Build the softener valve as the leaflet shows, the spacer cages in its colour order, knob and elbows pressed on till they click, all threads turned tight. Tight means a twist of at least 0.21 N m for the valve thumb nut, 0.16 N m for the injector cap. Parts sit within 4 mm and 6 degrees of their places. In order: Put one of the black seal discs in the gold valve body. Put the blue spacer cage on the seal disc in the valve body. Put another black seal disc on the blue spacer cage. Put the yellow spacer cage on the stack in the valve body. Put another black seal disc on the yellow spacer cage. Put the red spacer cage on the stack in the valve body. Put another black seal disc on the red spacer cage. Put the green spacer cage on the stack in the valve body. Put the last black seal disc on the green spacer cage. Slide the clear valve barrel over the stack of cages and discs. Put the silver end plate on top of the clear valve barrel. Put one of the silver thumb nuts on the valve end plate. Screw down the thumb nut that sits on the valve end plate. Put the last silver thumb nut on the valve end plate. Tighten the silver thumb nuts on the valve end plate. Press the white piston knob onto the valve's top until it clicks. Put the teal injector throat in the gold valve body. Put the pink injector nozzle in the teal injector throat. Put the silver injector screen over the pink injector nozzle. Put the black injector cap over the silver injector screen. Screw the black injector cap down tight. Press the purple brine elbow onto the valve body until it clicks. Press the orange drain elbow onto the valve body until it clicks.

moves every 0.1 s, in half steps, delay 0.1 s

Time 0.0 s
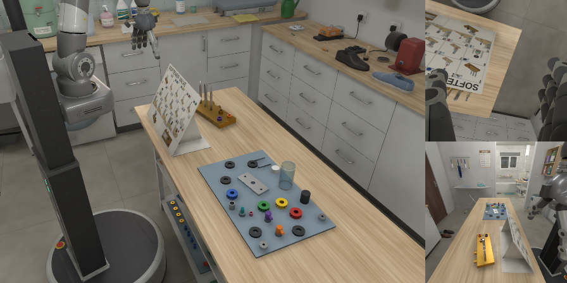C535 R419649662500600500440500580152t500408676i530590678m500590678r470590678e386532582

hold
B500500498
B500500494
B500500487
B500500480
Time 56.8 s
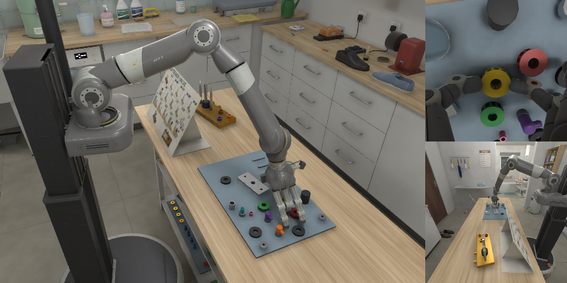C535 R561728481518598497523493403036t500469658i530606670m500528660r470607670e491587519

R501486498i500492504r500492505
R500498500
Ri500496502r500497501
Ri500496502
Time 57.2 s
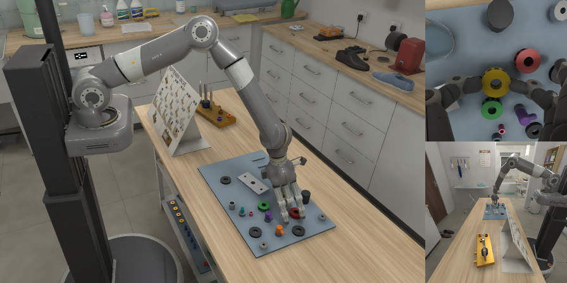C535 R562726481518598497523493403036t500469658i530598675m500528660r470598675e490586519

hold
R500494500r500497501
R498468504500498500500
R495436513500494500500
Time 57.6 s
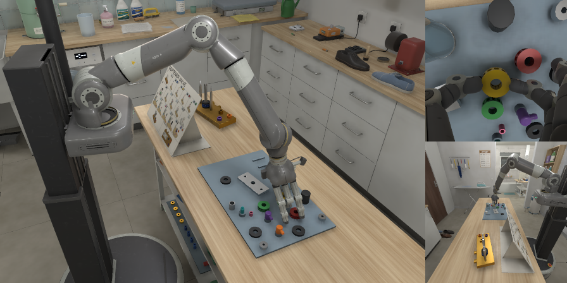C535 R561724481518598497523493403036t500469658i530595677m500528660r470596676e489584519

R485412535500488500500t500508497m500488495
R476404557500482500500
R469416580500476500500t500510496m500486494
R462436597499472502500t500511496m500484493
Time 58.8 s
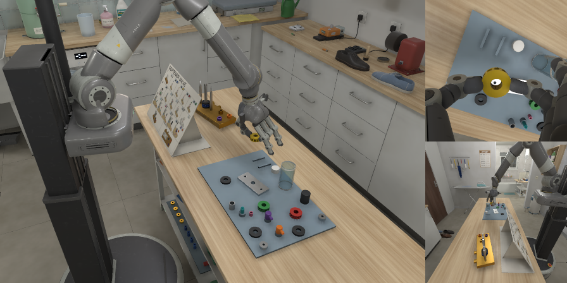C535 R536694544516598509580493441035t500470658i530594677m500528660r470595676e458554539

R456496616500458500500
R456494618502458501500
R454494617502458501500
R454494615502458501500
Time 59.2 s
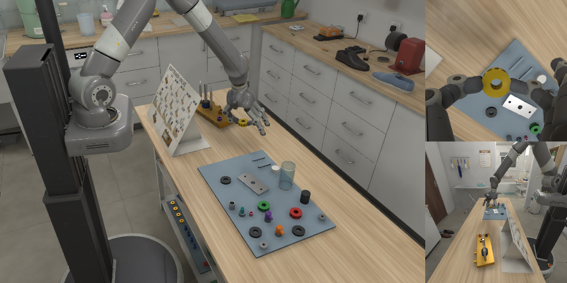C535 R526693570512598514595493469035t500470658i530594677m500528660r470595676e452553545

R456494618501458503500
R456494616499458502500
R456494616500458500500
R454494615502460501500
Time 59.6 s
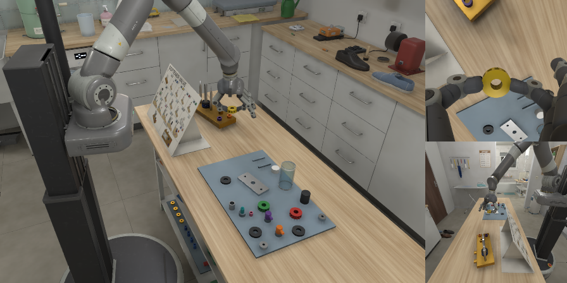C535 R517691593507598517600493498035t500470658i530594677m500528660r470595676e448555552

R454494615502462501500e483520541
R456494618502464501500e482524543
R456494618502464501500
R456494616501466498500
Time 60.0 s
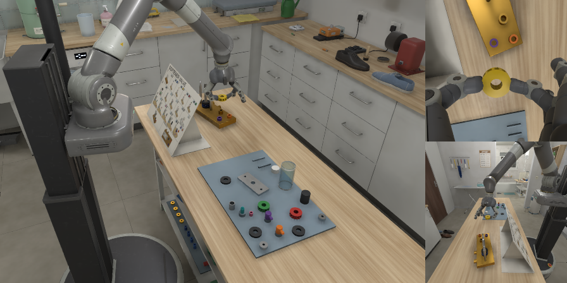C535 R507690619501598518596494527035t500470658i530594677m500528660r470595676e445561561

R456496616501470498500t500513494m500480491
R454498617502472501500m500481492r500499500
R454500615502474501500t500509496i500498501m500486495r500497501
R459502609503476499500t500507497m500490497r500498501
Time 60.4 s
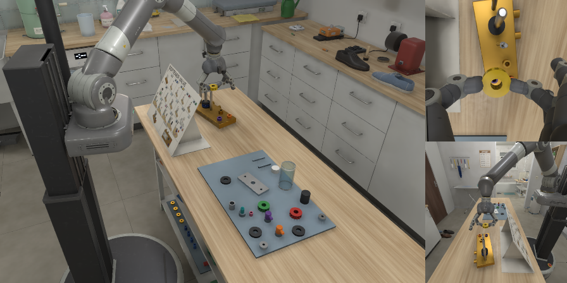C535 R497690645497598518587494548035t500470658i530594677m500528660r470594676e443570571

R466506588503482499500i500499500m500489496r500500501
R475510561502490501500t500509496i500501499m500486494r500501500
R490506530502496501500t500510495m500483492r500501499
Rt500507497i500501500m500488495r500499500
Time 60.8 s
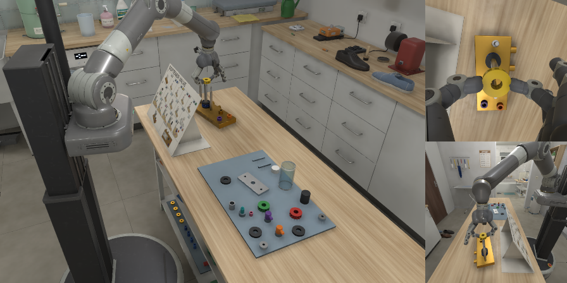C535 R490691662495598518581494558035t500470658i530593677m500528660r470593677e442579578

Rm500489496r500500499
Rr500501500
R500502500
R498512499
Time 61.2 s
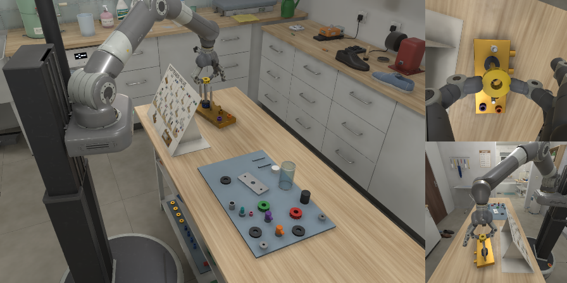C535 R490691663495598518581493558035t500470658i530594677m500528660r470594676e442579578

R499524497
R499538497
R501548498
R500562500
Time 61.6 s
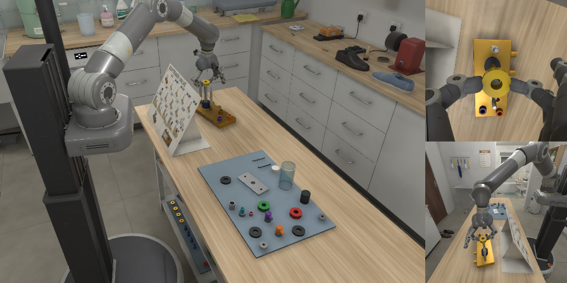C535 R489698662495598518581493558035t500470658i530594677m500528660r470594677e444583579

R500574500
R503576499501500498500t500508497i500501499m500488496
R503568499t500509496m500486494
R500550500i500500499m500487495
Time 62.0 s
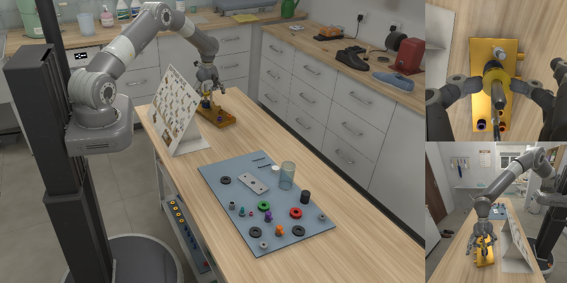C535 R490713662495598518581493559035t500470658i530594677m500528660r470594677e446592582

R500534500t500507497m500489496
R500518500
hold
Rt500509497i500501500m500487495
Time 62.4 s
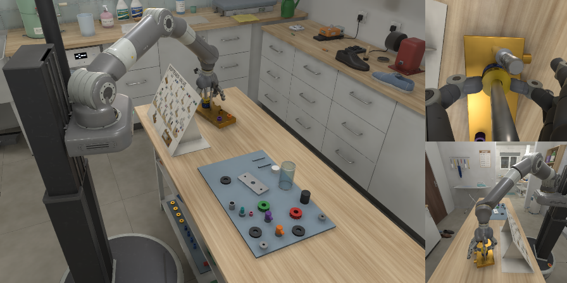C535 R490719662495598518581493558036t500469657i530594676m500528660r470594677e447595583

Rt500510496m500484494
Rt500508497m500487495
R500502500t500503499i500499500m500495499
Rt500499500m500501500
Rt500498500m500502500
Rt500496500m500503500
Rt500496500m500504500
R501496498t500493504i500515493m500507503r500515492
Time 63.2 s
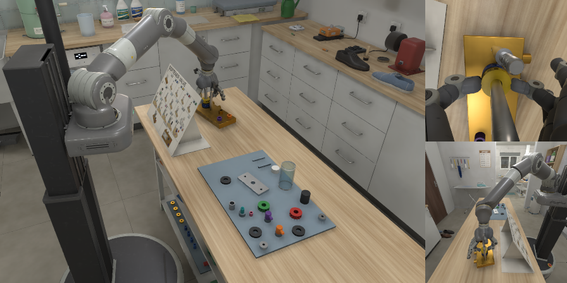C535 R490719662496598518581493558042t500466657i530594676m500532661r470594677e447595583

R502478494t500495503i500519490m500505503r500522487
R508458486499498502500t500497502i500522487m500503502r500523486
R525452461497496501500t500499501i500517488r500516489e504460480
R546462435498496499500i500512491r500510492
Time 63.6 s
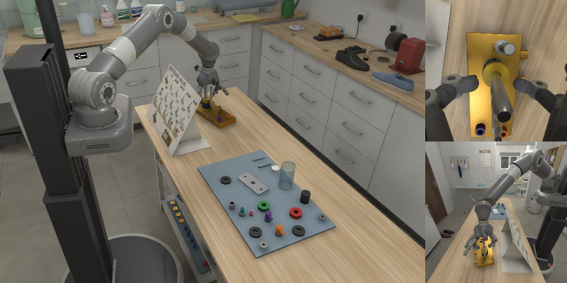C535 R492712658495598518580493560051t500462660i530616663m500536663r470619662e447589580

R562478413498494499500i500508494r500505495
R572488400496494500500r500503497
R573498396496492500500r500504496
R571504395494492500500
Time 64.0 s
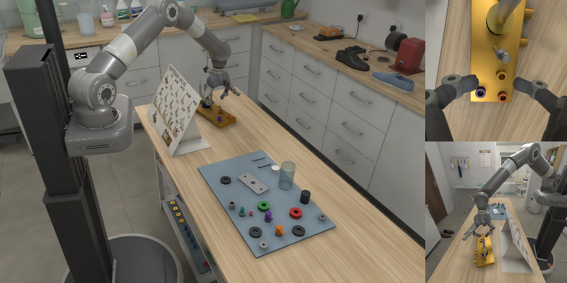C535 R507709637495599516577493564051t500461661i530625657m500536663r470620661e456581570

R570508393494492500500
R567510391494490498500
R558512386494490498500
R549510382494490498500
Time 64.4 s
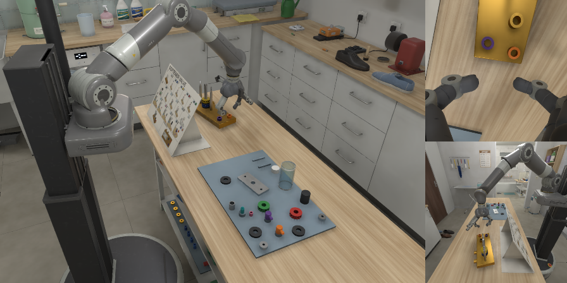C535 R522712613496599511572495569051t500461661i530624657m500536663r470621660e465579560

R539510380494490498500
R527510377494490498500e521478455
R515512374494490498500
R503510373494490498500
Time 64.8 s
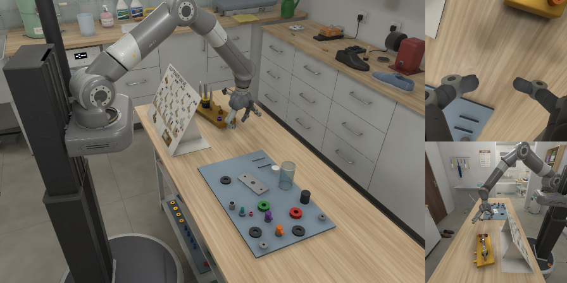C535 R529714582497600507565496576051t500461661i530624657m500536663r470621660e471573548

R489512374494490498500
R480510375494490498500
R471510376494490500500
R464510377494490500500
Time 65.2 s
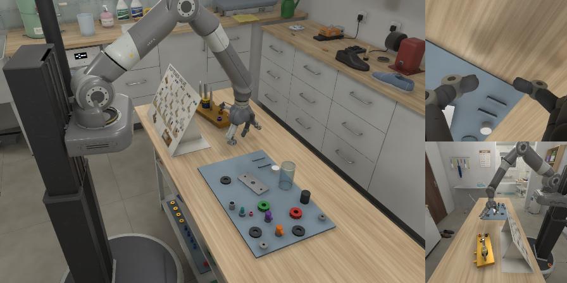C535 R525716558498600504559498580051t500461661i530624657m500536663r470621660e473566535

R461512380494492498500
R458512381494492498500
R458514383496494498500
R460516386496494498500
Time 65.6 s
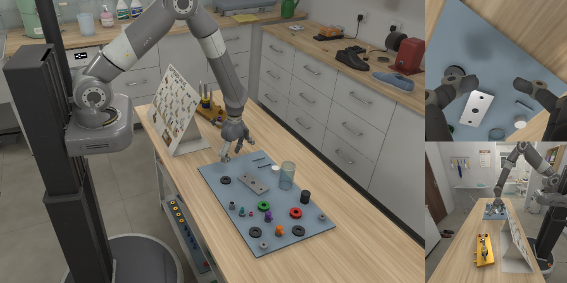C535 R515720528500600501554499584052t500461661i530624657m500536663r470621660e473561522

R468520409
R478520439498498499500
R489512469
hold
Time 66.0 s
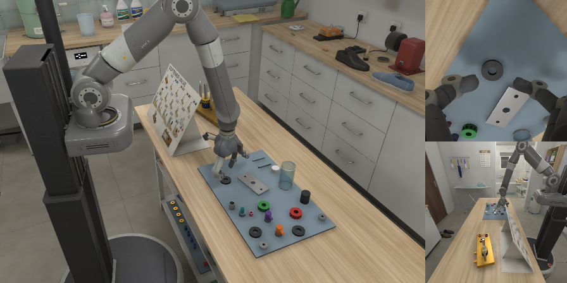C535 R511723516501600501552499585052t500461661i530624657m500536663r470621660e475561513

R500500500
hold
R500504500
R500524500
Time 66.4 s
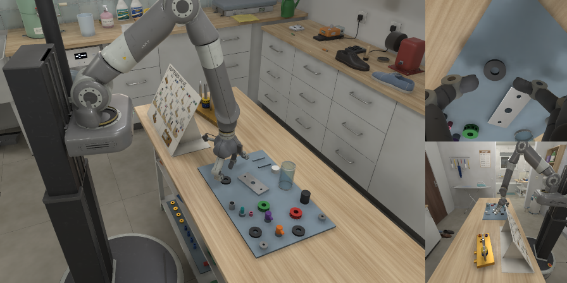C535 R511723516501600500552499585052t500461661i530624657m500536663r470621660e476562513

R500542500499500502500
R502546501
R502536501
R497520501
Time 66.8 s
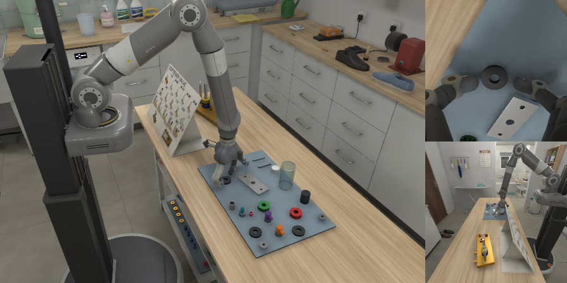C535 R511732516499600500552501585052t500461661i530624657m500536663r470621660e481569514

hold
hold
Rt500504498m500496498r500504497
Rt500505498m500495498
hold
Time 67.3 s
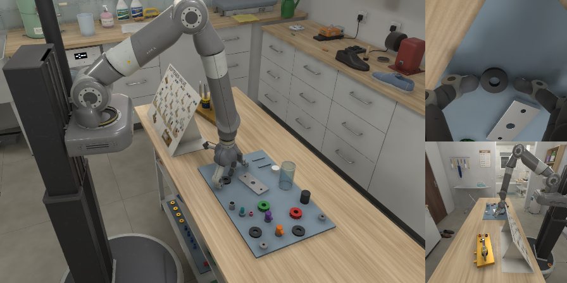C535 R511733517500600500552500585046t500464659i530624657m500534661r470623658e481569514

Rm500497499
Rm500494499
Rt500501500
Rt500497501m500495500
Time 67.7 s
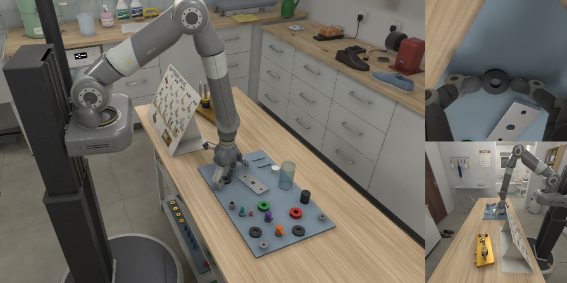C535 R511733517500600500552500585040t500466658i530624657m500529660r470624657e481569514

Rt500506498m500496498r500499501
Rt500513496i500497503m500487494r500495504
Rt500519492i500493506m500478488r500493506
Rt500514494i500491507m500482491r500493506
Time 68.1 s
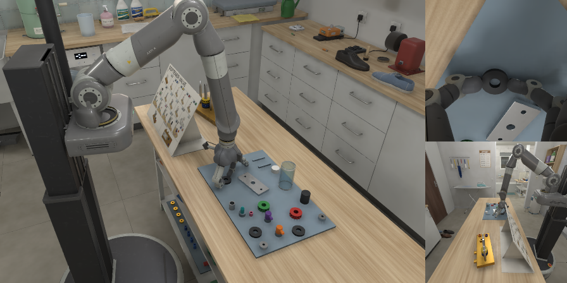C535 R511733517500600500552500585035t500468658i530622660m500527659r470621660e481569514

Rt500515494i500492506m500480491r500492506
Ri500492506m500479491r500492506
R500498500t500516493i500492506m500479490r500492506
R499494497i500492505m500478489r500492505
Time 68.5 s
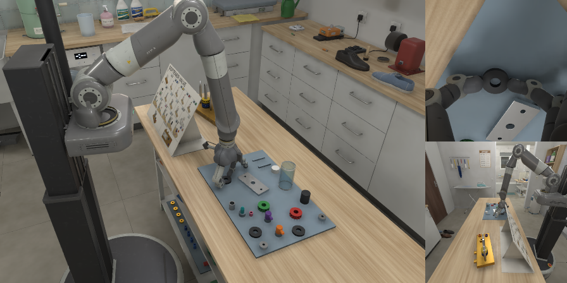C535 R511732517500600500552500585035t500469659i530614666m500527660r470614666e481569513

R499490497t500516492i500492505m500477489r500492505
R498484499t500517492i500493504m500476488r500494504
R500474500t500517491i500492505r500492504
R502470501t500518491i500492504m500475487r500493504
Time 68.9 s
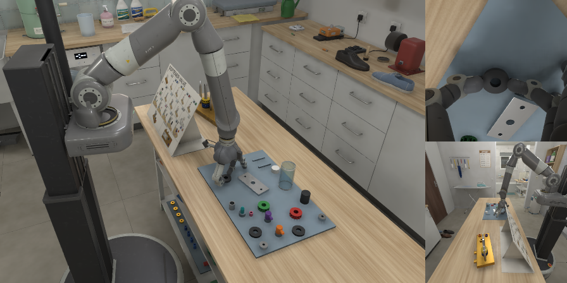C535 R511728516500600500552500585035t500469659i530603672m500527660r470603672e479566513

R500480500
Ri500496502r500494503
Ri500495502r500496502
hold
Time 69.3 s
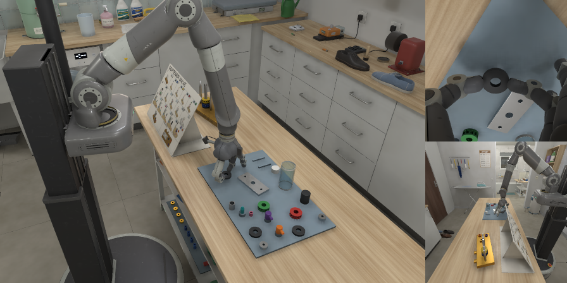C535 R511726516500600500552500585035t500469659i530597675m500527660r470598675e477564513

R502498505r500497501
R509490525e491496527
R518480551500502500500
R526470578500504500500
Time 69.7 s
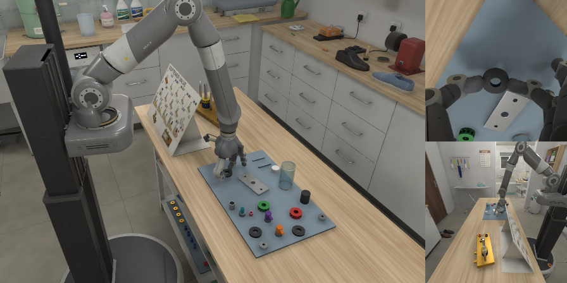C535 R513724522500600500553500585035t500469659i530595676m500527660r470595676e476563518

R533464598500506500500
R537460609498506499500
R538458613498506499500
R538458613500508500500
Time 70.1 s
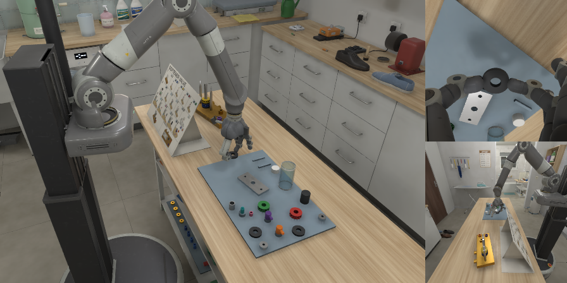C535 R521715546500600499557500582035t500469659i530595676m500527660r470595676e470562533

R537460610502510501500
R531462613500508500500
R526462615500508500500
R516462617500510500500
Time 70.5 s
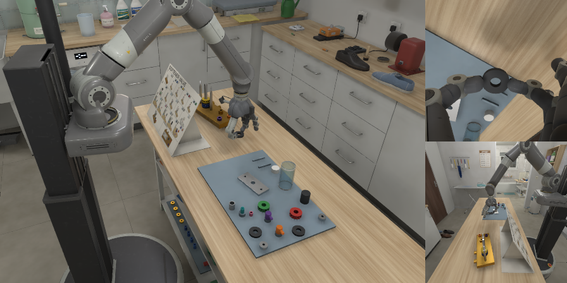C535 R528706571500600499563501578035t500469659i530595676m500527660r470595676e466565545

R508464616500510500500
R499464618501510498500
R487468620501510498500
R474472619503510499500e469520554
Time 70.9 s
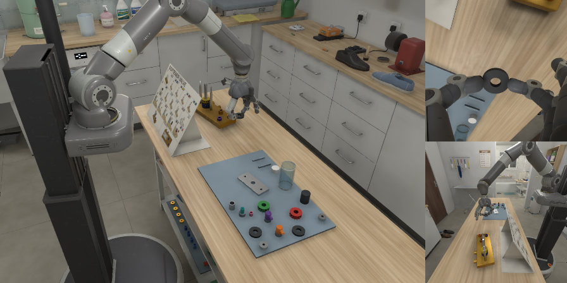C535 R527698597500600499569501573035t500469659i530595676m500527660r470595676e460569557

R465474615502510501500
R456476612500510500500
R447480608500508500500
R439484607501508498500
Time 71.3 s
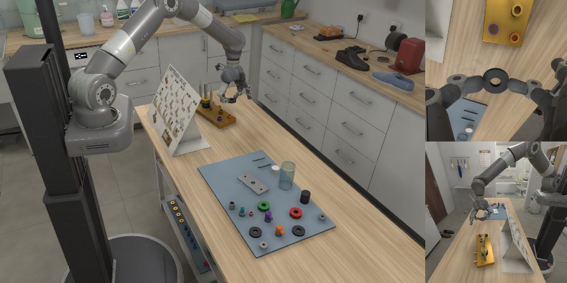C535 R517693622499600499574501567035t500469659i530595676m500527660r470595676e453574568

R434486602501508498500
R430488601502508501500
R428488600502506501500
R429490598500506500500
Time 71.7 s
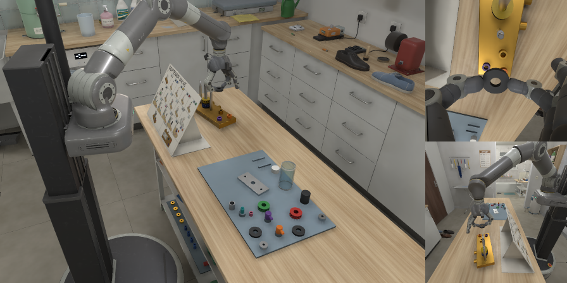C535 R502690645500600499578500562035t500469659i530595676m500527660r470595676e444580577

R432494595
R446502577502504501500
R463508552t500518490m500475488
R483504525
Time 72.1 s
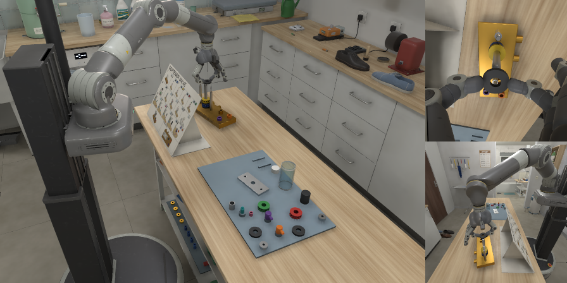C535 R490690662500600499580501560035t500469659i530595676m500527660r470595676e439589584

hold
hold
hold
Rt500516491m500476489r500499500
